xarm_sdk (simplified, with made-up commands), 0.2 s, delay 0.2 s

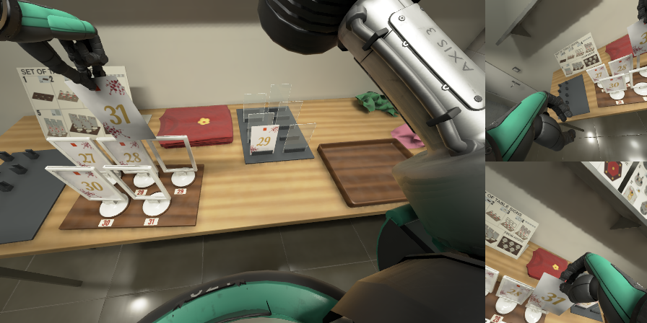R 471 152 409, 22 -2 -98, 91 -35 21, 0, tips 15 44 123, 24 53 125, 6 53 124, -10 42 56, -22 42 51. L 243 472 452, -2 0 -100, -98 -21 2, 22, tips 15 -28 124, 24 -65 125, 6 -65 125, -10 -40 66, -21 -39 60. Base. Head -17 48. Camera 89 -22 559, 62 -19 -76, -29 -96 1
right.set_servo_cartesian([471.1, 152.5, 409.0, 167.8, -3.6, 70.1])
right.set_gripper_position(0)
right.move_thumb(15.0, 44.1, 123.5)
right.move_index(24.1, 52.5, 125.3)
right.move_middle(5.6, 53.3, 124.4)
right.move_ring(-10.0, 42.0, 56.1)
right.move_little(-21.9, 42.1, 50.7)
left.set_servo_cartesian([243.0, 472.4, 452.0, 179.0, 0.3, -78.1])
left.set_gripper_position(193)
left.move_thumb(14.7, -28.4, 124.5)
left.move_index(24.0, -65.4, 125.3)
left.move_middle(6.3, -65.1, 125.3)
left.move_ring(-10.0, -40.1, 66.0)
left.move_little(-21.3, -39.1, 59.5)
base.move(0.0, 0.0, 0.0)
head.move(-16.7, 48.0)

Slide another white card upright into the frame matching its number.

right.set_servo_cartesian([464.0, 182.0, 405.5, 167.7, -3.7, 70.0])
right.move_thumb(22.0, 84.1, 96.5)
right.move_index(17.1, 28.5, 111.3)
right.move_middle(4.7, 33.5, 110.9)
right.move_ring(-10.0, 43.0, 56.1)
right.move_little(-21.6, 42.2, 50.5)
left.set_servo_cartesian([243.0, 472.1, 452.0, 179.0, 0.2, -78.1])
left.set_gripper_position(196)
left.move_thumb(14.8, -28.2, 124.5)
left.move_index(24.2, -65.5, 125.5)
left.move_middle(6.2, -65.1, 125.2)
left.move_ring(-10.1, -40.7, 65.4)
left.move_little(-21.1, -39.2, 59.6)
base.move(0.0, -0.2, 0.0)
